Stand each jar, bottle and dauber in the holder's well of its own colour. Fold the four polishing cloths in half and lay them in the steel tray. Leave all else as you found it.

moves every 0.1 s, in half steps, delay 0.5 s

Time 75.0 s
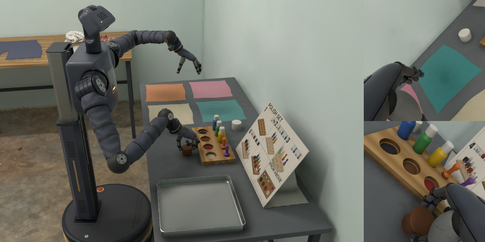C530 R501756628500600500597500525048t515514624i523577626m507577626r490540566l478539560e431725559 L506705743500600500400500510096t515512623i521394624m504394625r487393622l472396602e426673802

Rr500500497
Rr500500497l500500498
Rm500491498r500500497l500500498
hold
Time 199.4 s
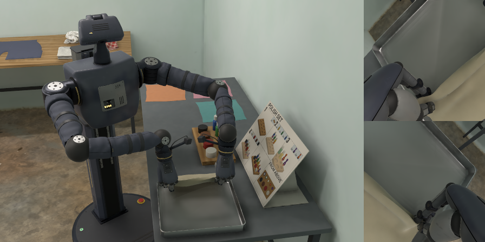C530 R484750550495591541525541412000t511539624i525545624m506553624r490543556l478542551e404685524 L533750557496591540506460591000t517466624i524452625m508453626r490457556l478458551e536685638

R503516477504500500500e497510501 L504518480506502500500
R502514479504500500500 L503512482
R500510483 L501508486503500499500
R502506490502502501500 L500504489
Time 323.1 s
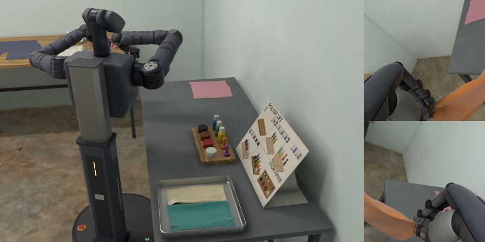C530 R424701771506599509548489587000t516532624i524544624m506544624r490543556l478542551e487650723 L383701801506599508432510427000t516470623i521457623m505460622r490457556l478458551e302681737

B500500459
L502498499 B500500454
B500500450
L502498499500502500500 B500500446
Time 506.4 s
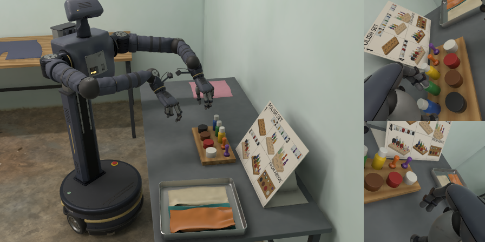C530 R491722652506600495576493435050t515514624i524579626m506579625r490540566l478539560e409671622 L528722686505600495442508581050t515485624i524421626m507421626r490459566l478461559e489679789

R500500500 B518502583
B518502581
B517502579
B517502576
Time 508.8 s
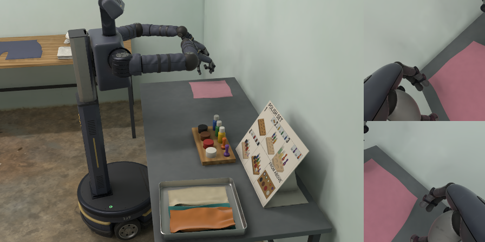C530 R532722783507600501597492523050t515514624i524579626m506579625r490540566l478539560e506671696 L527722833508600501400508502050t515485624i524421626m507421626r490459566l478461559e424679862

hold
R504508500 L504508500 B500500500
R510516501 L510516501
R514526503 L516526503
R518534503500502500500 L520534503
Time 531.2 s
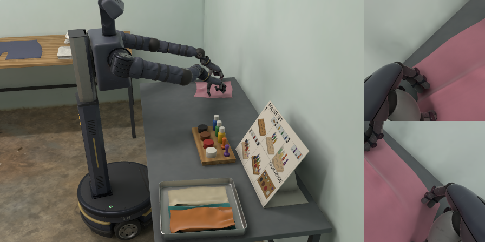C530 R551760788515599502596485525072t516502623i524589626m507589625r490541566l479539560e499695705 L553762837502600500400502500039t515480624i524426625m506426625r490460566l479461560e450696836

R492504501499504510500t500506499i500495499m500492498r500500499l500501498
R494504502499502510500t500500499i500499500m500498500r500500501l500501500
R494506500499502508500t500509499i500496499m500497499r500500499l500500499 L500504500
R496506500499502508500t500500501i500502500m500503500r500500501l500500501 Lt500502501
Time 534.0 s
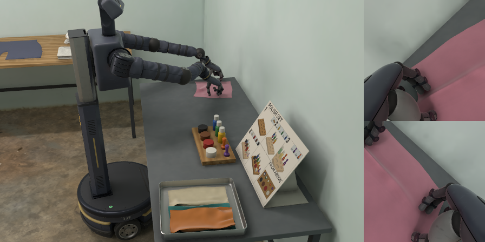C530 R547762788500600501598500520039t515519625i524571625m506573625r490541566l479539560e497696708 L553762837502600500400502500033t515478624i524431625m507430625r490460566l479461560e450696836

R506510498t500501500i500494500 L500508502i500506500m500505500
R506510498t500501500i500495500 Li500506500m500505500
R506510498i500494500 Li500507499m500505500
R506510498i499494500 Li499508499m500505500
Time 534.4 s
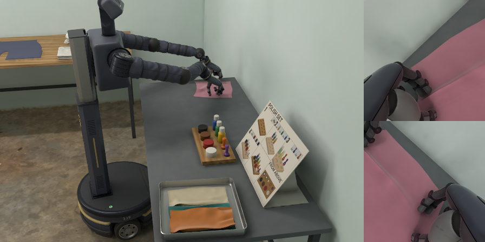C530 R548762788500600501598500520036t515519624i524567626m506574625r490541566l479539560e497696708 L552762837502600500400502500026t515478625i524438626m507436625r490460566l479461560e450696836

R506512498i499494500 L498510502i499502499m500505500
R506512496i499493499 Lm500505500
R504512496i500493499 L498508504i500498500m500506500
R504512496 Lm500506500
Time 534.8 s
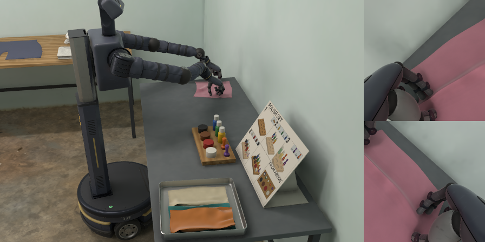C530 R549762788500600501598500520034t515519624i524562626m506574625r490541566l479539560e497696709 L553761837502600500400502500020t515477625i524443626m507443625r490460566l479461560e450696837

Rt501509499i499495498m500496499r500500499l500500499 Lt500489498i499504499m499503498r500500499l500500499
R500512498498500502500t501517497i497493497m500492498r500500497l500500497 Lt501481496i498509497m499505496r500500497l501500497
Rt502522495i497490496m500489497l501500497 Lt501475493i498511496m499507495
Rt501518495i497489496r500500497 Lr500500497l501499497
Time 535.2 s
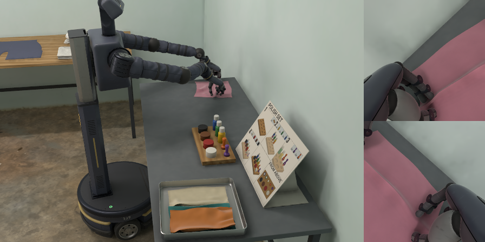C530 R551762788500600501598500520032t515519624i524557626m506574625r490541566l479539560e497696709 L552762837502600500400502500014t515476625i524447625m507449626r490460566l479461560e450697837

Rt501511497i498489497m500494499r500500497l501501498 Lt501482494i498508497m499507496r500500497l501500497
Ri498490497m500496500l501500498 Lm498507497r500500497l500500498
Rt501509497i497489496m500496499r500500497l500500498 Lt501481494m498508497r500500497l500500498
Rt501511497i496488496m500496500r500500497l500500498 Li498509497r500500497l500500498
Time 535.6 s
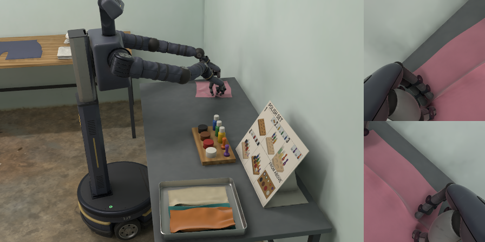C530 R551762788500600501598500520016t516530623i523553625m506569624r490541564l478539558e497696710 L552762837502600500400502499001t516469624i523451624m506454623r490460564l479461558e450697837

Rm500497499l500500498 Lm498509496l500499498
Rt501512496i497487495m500497500r500501497l500501498 Lt501479493r500499498l500499498
R500508496t502513496m500497500l500501498 Lt501478493i497508497
R500508498 Lr499499498l500499499
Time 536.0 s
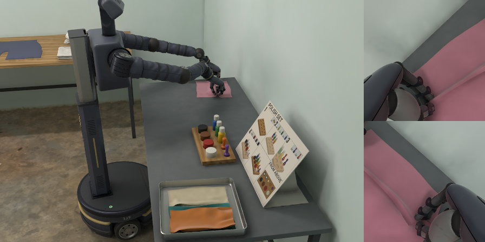C530 R551762788500600501598500520004t516537622i524550625m506561623r490541561l479540555e497696710 L552762837502600500400502500000t516467624i523452624m507454624r490460561l479461555e450697837

Rt502515495m500497499r499501499l500501499 Ll500499499
R498506502i495489495l500501499 Li497508497m502507496r500499499
Rm500497499r499501499 Lr500498499
Rr500501499
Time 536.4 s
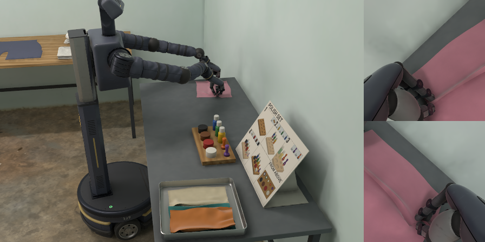C530 R551762788500600501598500520001t515537622i524549625m506557622r490541558l479540553e497696709 L552762837502600500400502500000t516468624i524454624m503456624r491460558l479460552e450697837

hold
hold
R502504498 L500504500
R502500498 L500500500
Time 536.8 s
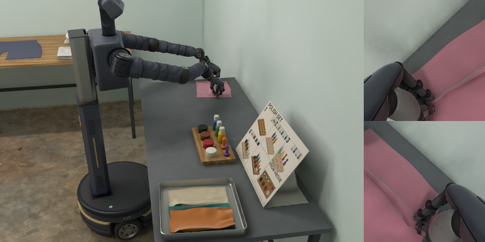C530 R551762788500600501598500520000t515538622i524550626m506556622r490542556l478542551e497696710 L552762837502600500400502500000t516468624i523454624m504455624r490459556l478459551e450697837

R502494498 L500494500
R500488498 L500488500
R500482498 L500482500
R500478500 L498478500
R500478500 L498478500
R500480500 L500480500500502502500
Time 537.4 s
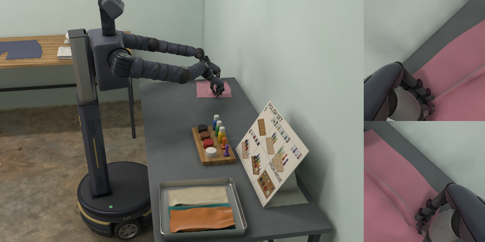C530 R551762788499600500598501520000t515538622i523550626m506556623r490543556l478542551e497695709 L552761837502600500400502500000t516467624i523453625m504455625r490457556l478459551e449696838

R500482500 L500480500500504502500
R500480500 L500480498500504502500
R500480500 L498480500500504502500
R500480500 L496480500500504502500
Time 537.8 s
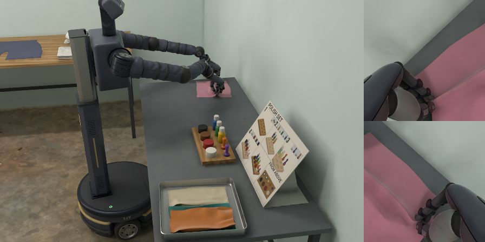C530 R551758788499600500598500520000t514538622i523550626m506555623r490543556l478542551e498693708 L552758837502600500400502500000t517465624i523452625m504456624r490457556l478459551e449695839

R498482500498500500500 L496482500500504500500
R498486500 L498486500500504500500
R500490500500498500500 L498490500500504502500
R500492500 L500492500
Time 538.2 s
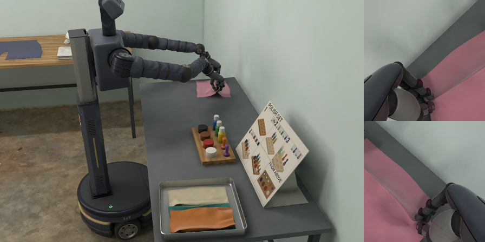C530 R551753788500600500598500520000t514538622i523550626m506555623r490543556l478542551e499692708 L552754837500600500400500502000t517465624i523452625m504456624r490457556l478459551e449693840

hold
hold
hold
hold
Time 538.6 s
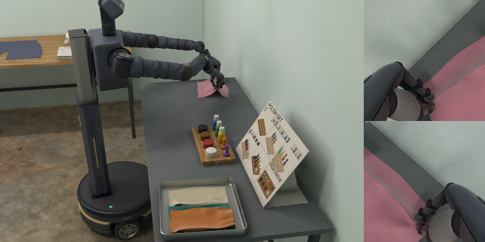C530 R551750788500600499598500520000t514538622i523550626m506555623r490543556l478542551e499690707 L551750837500600500400500505000t517465624i523452625m504456624r490457556l478459551e448691841

R500496498 L498496500
R500490498 L498490500
R500482500 L498482500
R500478500 L498478498
R500474500 L498474500500502500500
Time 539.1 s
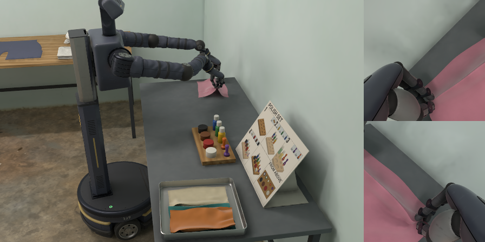C530 R551749788500600500598500521000t514538622i523550626m506555623r490543556l478542551e500690707 L551749837499600500400499506000t517465624i523452625m504456624r490457556l478459551e449691841

R500474498e506480496 L498472500
R500472498 L496472500500502498500
R500470498500502500500 L496472500
R498472500 L496472500498502500500
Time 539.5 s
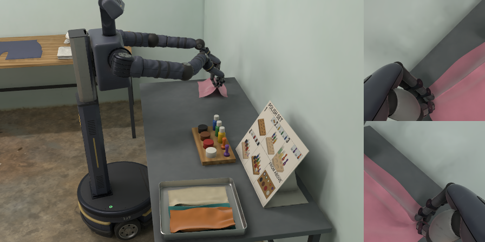C530 R551746788500600500598500521000t514538622i523550626m506555623r490543556l478542551e500689707 L551746837499600500400499506000t517465624i523452625m504456624r490457556l478459551e448690842

R498472500 L496470498
R498472500 L496472498
R498472500 L496472498
R496472500 L496472500500502500500e497482508
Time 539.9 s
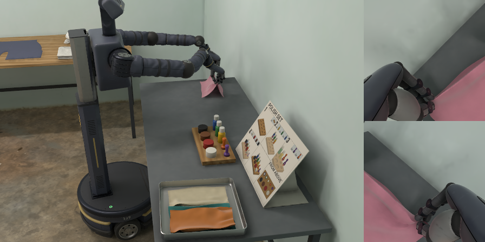C530 R551740788500600500598500520000t514538622i523550626m506555623r490543556l478542551e501685706 L550740837500600500400500507000t517465624i523452625m504456624r490457556l478459551e447688844

R496470500 L496470500
R496470498500502500500 L494472498
R496472498 L492472497
R494474498 L492472499
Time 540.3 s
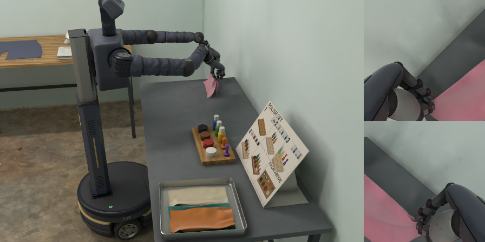C530 R551734788500600500598500520000t514538622i523550626m506555623r490543556l478542551e502682705 L550734837500600500400500508000t517465624i523452625m504456624r490457556l478459551e446685845

R492472497 L492472499500502500500
R492472497 L492472497
R492474497500502500500 L492474497
R492478497 L492476497
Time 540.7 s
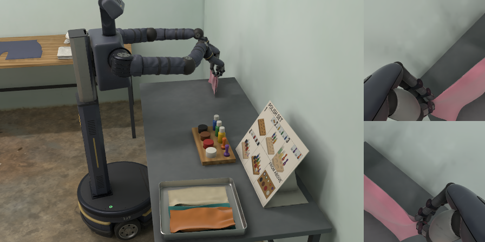C530 R550728788500600500598500519000t514538622i523550626m506555623r490543556l478542551e503680705 L548728836500600500400500509000t517465624i523452625m504456624r490457556l478459551e445682847

R494480498 L492480497
R496484500 L494486500
R498490500e502486502 L498490498
R498496500 L500494498
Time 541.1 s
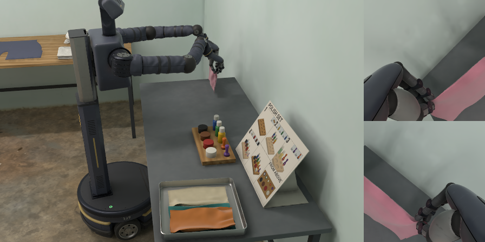C530 R548722787500600500598500518000t514538622i523550626m506555623r490543556l478542551e503677704 L547722836500600500400500509000t517465624i523452625m504456624r490457556l478459551e444680849

hold
hold
hold
hold
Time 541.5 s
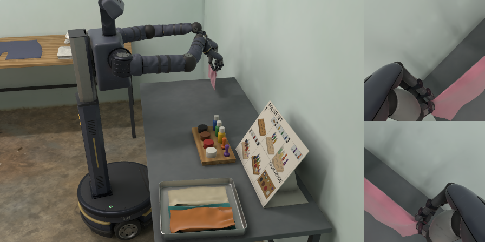C530 R548719787500600500598500518000t514538622i523550626m506555623r490543556l478542551e503675704 L546719836500600500400500509000t517465624i523452625m504456624r490457556l478459551e443679850

hold
hold
hold
hold
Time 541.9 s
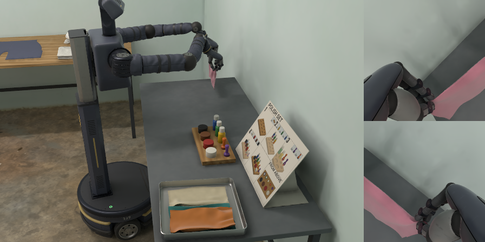C530 R547719787500600500598500518000t514538622i523550626m506555623r490543556l478542551e504675703 L546719836500600500400500509000t517465624i523452625m504456624r490457556l478459551e443679850

hold
hold
hold
hold
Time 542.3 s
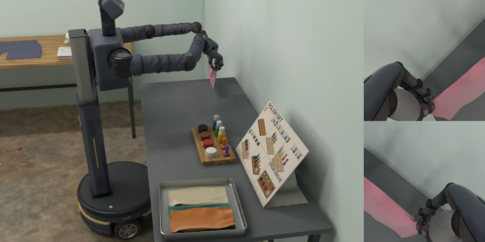C530 R547719787500600500598500518000t514538622i523550626m506555623r490543556l478542551e504675703 L546719836500600500400500509000t517465624i523452625m504456624r490457556l478459551e443679850

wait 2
R494494502 L494494502
R488488505 L488488505
R481480509500502498500 L481480509500502498500
R475476512 L477476512
R471474514 L473474514500502500500
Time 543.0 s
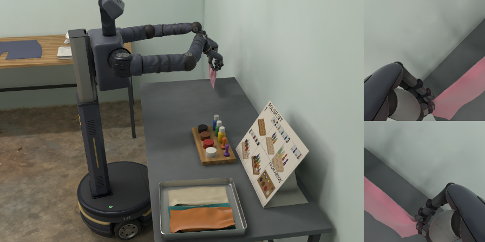C530 R547719787500600500598500518000t514538622i523550626m506555623r490543556l478542551e504675703 L546719836500600500400500509000t517465624i523452625m504456624r490457556l478459551e443679850

R469472514500502500500 L469472514500502500500
R467470514500502498500 L469470514e470484522
R465468514 L469470516500502500500e468480522
R467470514 L469468516500502498500e471486520
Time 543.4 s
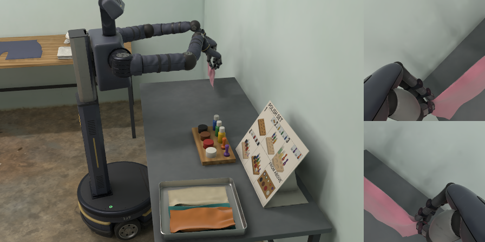C530 R544715789501600500599499517000t514538622i523550626m506555623r490543556l478542551e503673705 L542715837501600500401501510000t517465624i523452625m504456624r490457556l478459551e440678853

R469470514500502500500 L469470514
R469470516 L471470514500502500500
R467470516500502498500 L471470514500502500500
R467470514 L469468516
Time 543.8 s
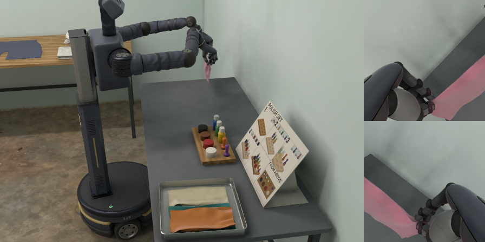C530 R537709792502600500599498516000t514538622i523550626m506555623r490543556l478542551e503670707 L536709840501600500401501512000t517465624i523452625m504456624r490457556l478459551e434674857

R467470514 L469470514500502498500
R471472514500502500500e491468515 L473474512
R475478510e491458513 L477478510500502500500
R483484507e493464510 L483482507
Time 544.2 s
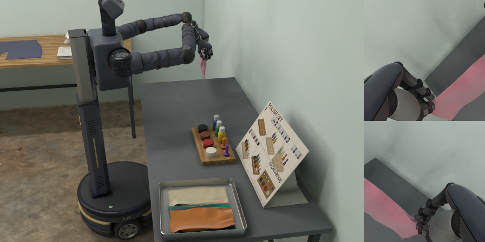C530 R530703795502600500599498515000t514538622i523550626m506555623r490543556l478542551e501667710 L530703844502600500401502513000t517465624i523452625m504456624r490457556l478459551e428673861

R490488505500500498500e496476506 L490486505
R494494502
R498500500500500500500
hold
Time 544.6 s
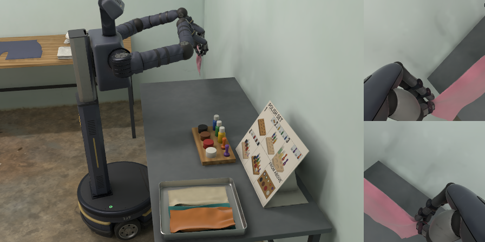C530 R524697798503600500599497514000t514538622i523550626m506555623r490543556l478542551e500661713 L524697846503600500401503514000t517465624i523452625m505456624r490457556l478459551e423672863

hold
L500500500
hold
B499500495
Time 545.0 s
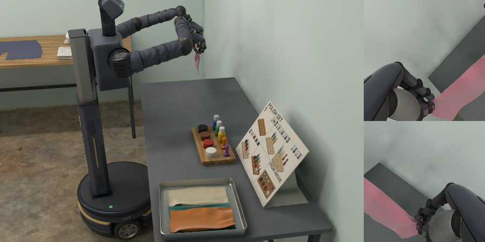C530 R522696798504600500599496514000t514538622i523550626m506555623r490543556l478542551e499658714 L522696847503600500401503514000t517465624i523452625m505456624r490457556l478459551e422671864

B497500488
R500498498 B495500480
R500498496 L500498496 B492500472
B490500464
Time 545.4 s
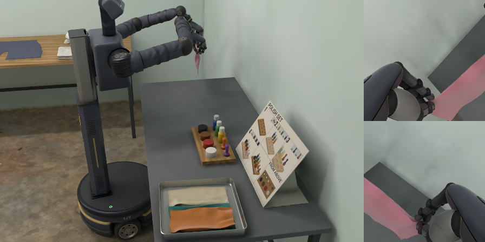C530 R522696798504600500599496514000t514538622i523550626m506555623r490543556l478542551e499658714 L522696847503600500401503514000t517465624i523452625m505456624r490457556l478459551e422671864

R500498496 L500498496 B488500457
B487501450
Rt503514495 B485501443
R500500496 B484501438
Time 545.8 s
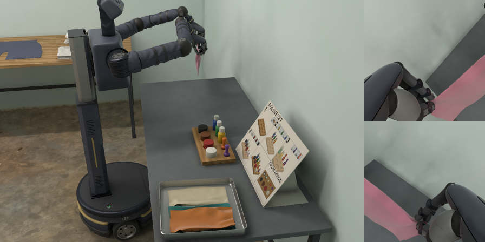C530 R524696791504600500600496508000t514538622i523550626m506555623r490543556l478542551e496658708 L527696839503600500402503519000t517465624i523452625m505456624r490457556l478459551e427671861

L499498496 B482501434
B481501429
B479501424
B478502421
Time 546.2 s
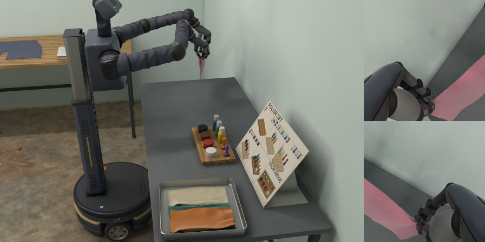C530 R526696769504600499600496494000t514538622i523550626m506555623r490543556l478542551e487658691 L536696817503600499406503533000t517465624i523452625m505456624r490457556l478459551e441671853

B478502418
B478502417
B477502416
B477502415
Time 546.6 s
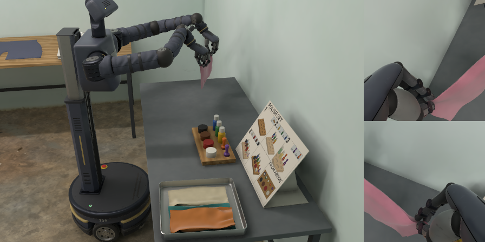C530 R524696738503600499596496473000t514538622i523550626m506556623r490543556l478542551e469658670 L543696783503600499415503552000t517465624i523452625m505457624r490457556l478459551e457671838

B477502416
B478502417
B478502419
B479502422
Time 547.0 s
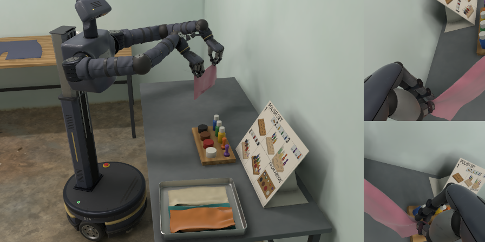C530 R513696703503600498587497450000t514538622i523550626m506556623r490543556l478542551e442658650 L542696741503600498430503572000t517465624i523452625m505457624r490457556l478459551e473671816

B480502426
B481502430
B482502434
B483501440
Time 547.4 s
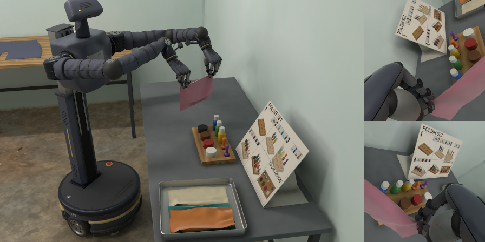C530 R493696671502600497572496430000t514538622i523550626m506556623r490543556l478542551e412658638 L531696701502600498450503587000t517465624i523452625m505457624r490457556l478459551e483671791

B485501446
L501500503 B487501452
B489501457
R502500501 L502500501 B491501465
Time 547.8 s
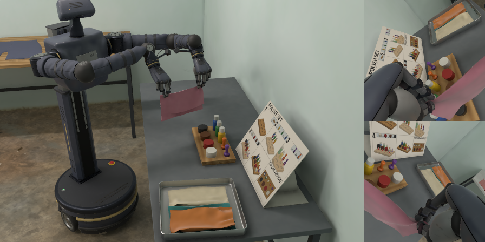C530 R470696649502600497555496417000t514538622i523550626m506556623r490543556l478542551e384658634 L514696670502600497470503595000t517465624i523452625m505457624r490457556l478459551e486671768

L502500501 B493501472
B495501480
R501500503 B497501488
R503500503 L503500503 B500501496
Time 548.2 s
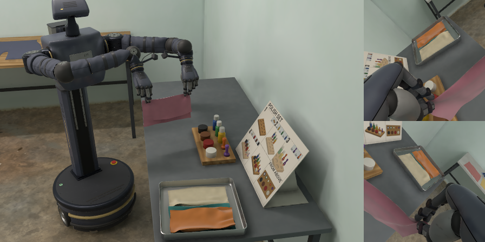C530 R452696637501600497542496409000t513538622i523550626m506556623r490543556l478542551e364658635 L498696652501600497484503599000t517465624i523452625m505457624r490457556l478459551e485671753

B506501499
B514501499
B524501497
B533500495
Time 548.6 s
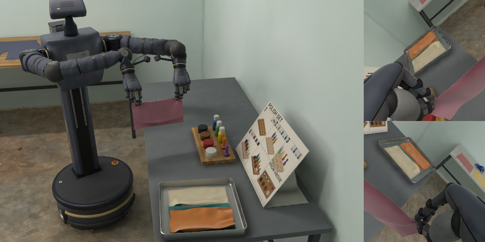C530 R444696633501600497537496407000t513538622i523550626m506556623r490543556l478542551e356658636 L491696644501600497491503600000t517465624i523452625m505457624r490457556l478459551e484671746

B540500494
R500502494 B547500495
B554500496
B560500495
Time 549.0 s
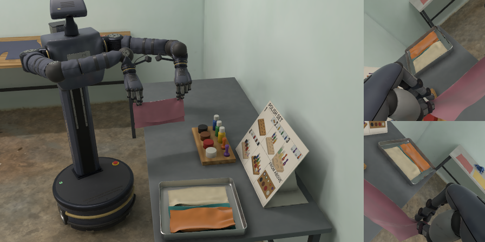C530 R448695630501600496538496407000t513538622i523550626m506556623r490543556l478542551e361658632 L495695642501600496490504599000t517465624i523452625m505457624r490457556l478459551e487671743

B564499495
B567499496
B569499497
B570499499
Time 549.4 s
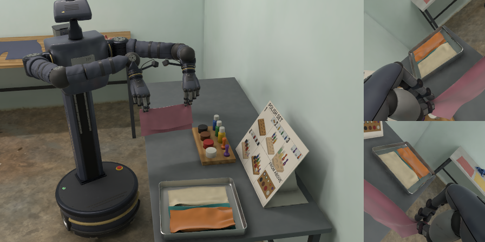C530 R458695613501600496537496407000t513538622i523550626m506556623r490543556l478542551e371658615 L505695625501600497490503599000t517465624i523452625m505457624r490457556l478459551e497671726

B569499499
B567499499
B564499500
B560499501
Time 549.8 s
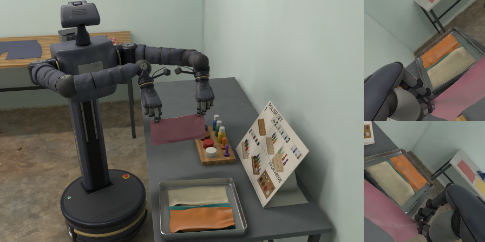C530 R472696588501600496537496407000t513538622i523550626m506556623r490543556l478542551e385658591 L519696599501600497491503599000t517465624i523452625m505457624r490457556l478459551e512671701

B555499501
B548499501
B541500502
B533500502
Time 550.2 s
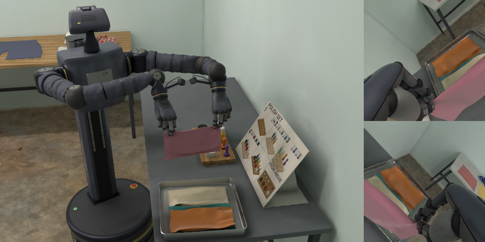C530 R487696563501600497536497407000t513538622i523550626m506556623r490543556l478542551e399658566 L534696574501600497491503600000t517465624i523452625m505457624r490457556l478459551e527671676

B524500501
B515500500
hold
hold
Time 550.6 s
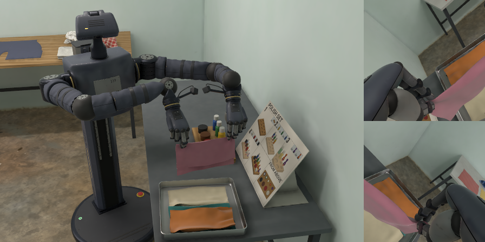C530 R498696544501600497536497407000t513538622i523550626m506556623r490543556l478542551e410658548 L545696555501600497491503600000t517465624i523452625m505457624r490457556l478459551e538671658

hold
B500500500
hold
hold
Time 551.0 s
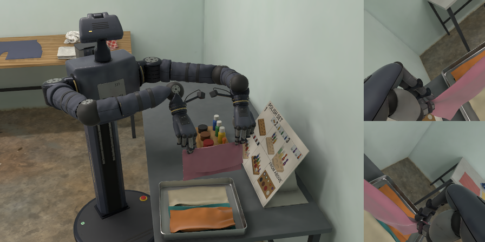C530 R502696538501600497536497407000t513538622i523550626m506556623r490543556l478542551e414658542 L549696549501600497491503600000t517465624i523452625m505457624r490457556l478459551e542671652

hold
hold
hold
hold
